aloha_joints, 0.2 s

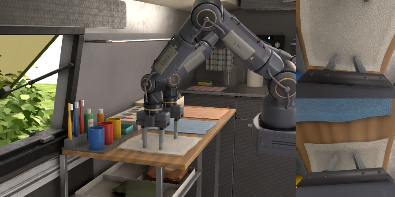R joints -31 74 11 65 -32 58 -38, 486 148 846, 0 0 -100, -100 -8 0, 50. L joints 19 42 6 97 -36 41 -72, 479 307 846, 0 -1 -100, -100 -8 0, 50. Torso joints 540. Base. Camera -99 1571 1239, 42 -89 -16, -90 -43 0
[0.328, 0.731, 0.107, 1.700, -0.634, 0.723, -1.259, 0.45, -0.545, 1.295, 0.190, 1.133, -0.561, 1.008, -0.665, 0.45, 0.540, 0.000, 0.000, 0.000]

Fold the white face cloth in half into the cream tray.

[0.330, 0.738, 0.105, 1.697, -0.635, 0.720, -1.260, 0.45, -0.543, 1.302, 0.189, 1.127, -0.562, 1.008, -0.667, 0.45, 0.540, 0.000, 0.000, 0.000]
